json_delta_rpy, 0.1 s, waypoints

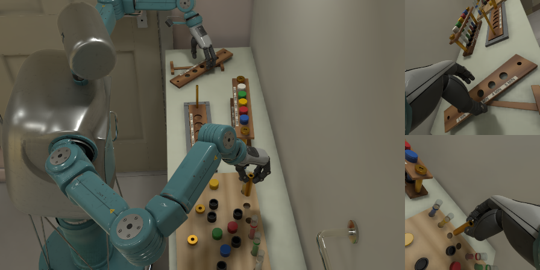R 559 -238 146, -1 1 -100, 98 20 0, 8, tips 14 35 123, 22 60 126, 4 56 124. L 483 423 48, 0 0 -100, -61 80 0, 68, tips 15 -5 124, 21 -88 126, 5 -88 125. Base. Camera 367 -965 1066, 6 70 -72, 100 -8 0

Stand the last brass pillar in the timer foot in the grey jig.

{"right": {"position": {"x": -2.1, "y": 7.9, "z": 30.4}, "rotation": {"roll": -0.7, "pitch": -0.4, "yaw": 0.0}, "grip": 0.00, "thumb": {"thumb_x": 2.7, "thumb_y": 16.1, "thumb_z": -6.2}, "index": {"index_x": -2.2, "index_y": -14.7, "index_z": -5.1}, "middle": {"middle_x": 0.2, "middle_y": -2.5, "middle_z": -1.0}}, "left": {"position": {"x": 0.0, "y": 0.2, "z": 0.0}, "grip": 0.70, "thumb": {"thumb_x": 0.1, "thumb_y": -0.7, "thumb_z": 0.0}, "index": {"index_x": -0.1, "index_y": 0.4, "index_z": -0.1}, "middle": {"middle_x": 0.1, "middle_y": 0.4, "middle_z": 0.0}}, "base": {"forward": 0.4, "left": -0.2, "turn_left": 0.0}}
